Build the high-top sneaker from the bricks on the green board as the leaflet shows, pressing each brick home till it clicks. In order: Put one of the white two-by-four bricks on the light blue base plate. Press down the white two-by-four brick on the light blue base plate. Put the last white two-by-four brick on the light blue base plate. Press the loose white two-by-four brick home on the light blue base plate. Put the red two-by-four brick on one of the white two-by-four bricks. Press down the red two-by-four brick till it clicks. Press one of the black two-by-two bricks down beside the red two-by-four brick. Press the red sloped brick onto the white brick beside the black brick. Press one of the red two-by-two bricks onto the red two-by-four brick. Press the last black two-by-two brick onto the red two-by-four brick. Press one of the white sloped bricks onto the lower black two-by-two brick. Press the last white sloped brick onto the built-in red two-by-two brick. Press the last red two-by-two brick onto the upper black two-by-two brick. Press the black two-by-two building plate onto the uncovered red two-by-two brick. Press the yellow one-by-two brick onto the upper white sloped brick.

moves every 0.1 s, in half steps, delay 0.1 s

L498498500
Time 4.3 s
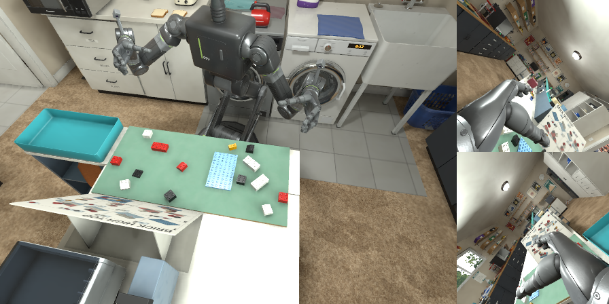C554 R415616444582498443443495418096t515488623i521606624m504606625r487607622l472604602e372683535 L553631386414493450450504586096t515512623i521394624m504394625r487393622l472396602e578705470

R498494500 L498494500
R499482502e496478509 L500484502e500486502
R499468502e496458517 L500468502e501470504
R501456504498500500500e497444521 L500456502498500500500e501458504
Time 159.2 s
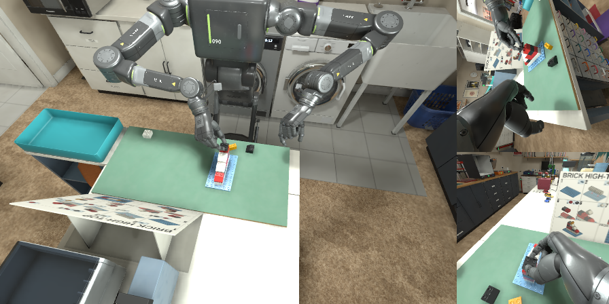C554 R494661377557581488480500402007t515532624i516562625m507545564r490543557l478541552e397616432 L559665384516586451595500532030t515485625i515421625m506457574r490460566l478461560e635600456

hold
hold
hold
R496498503
hold
hold
R498498500
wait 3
R502500502503502508500
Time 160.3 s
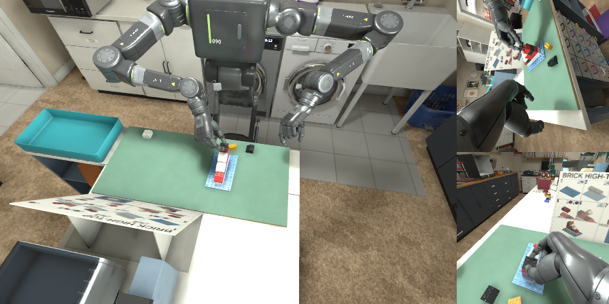C554 R494661377557581488480500402007t515532624i516562625m507545564r490543557l478541552e397616433 L559665384516586451595500532030t515485625i515421625m506457574r490460566l478461560e635600456

R504502501506506513500
R504504501
R502506500503502504500
R498506500
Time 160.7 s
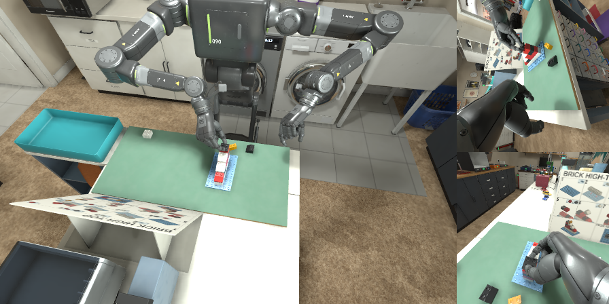C554 R495663377552585490477502403007t515532624i516562625m507545564r490543557l478541552e400615430 L559665384516586451595500532030t515485625i515421625m506457574r490460566l478461560e635600456

R496504503
R496502503
R498502502
hold
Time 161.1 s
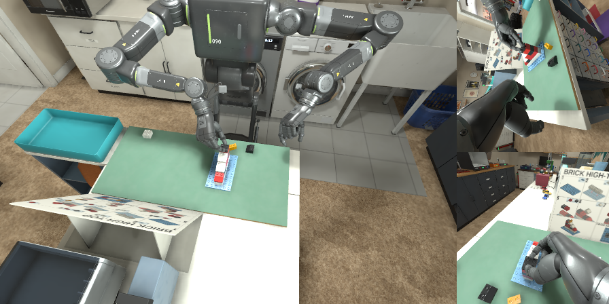C554 R495663377552585490477502403007t515532624i516562624m507545564r490543557l478541552e400615430 L559665384516586451595500532030t515485625i515421625m506457574r490460566l478461560e635601456

Rt500504499i500496499
Rt500506499i500494499m500500499r500500499l500500499
Rt501507498i501493498
Rt501509497i501491497
Rt501510497i502490497
Rt501512496i502488496
Rr500501499
Rt501515495i502485495
R498504500t502520493i503480492
R498508500500502500500t502521492
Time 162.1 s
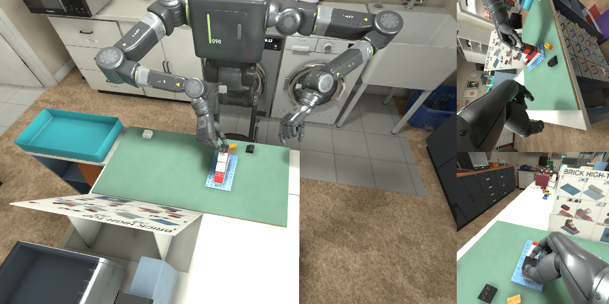C554 R495663377552585490477502403007t516532623i516562625m507545563r490543556l478541551e400615430 L559665384516586451595500532030t515485625i515421625m506457574r490460566l478461560e635600456

R498514502498502500500t502522492i503479492
R500520502
R500522502
R498520502
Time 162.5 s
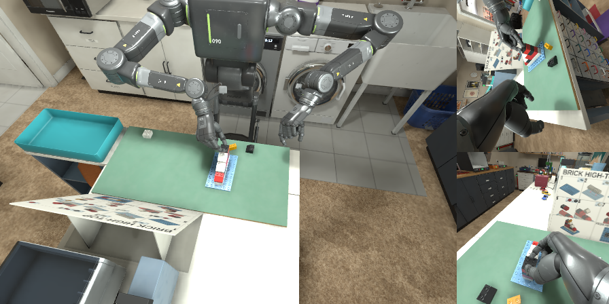C554 R495664377552585488476501403007t516532624i516561625m507545563r490543556l478541551e400617430 L559665384516586451595500532030t515485625i515421625m506457574r490460566l478461560e635600456

hold
hold
R498520500506500501500
R498520500508500501500
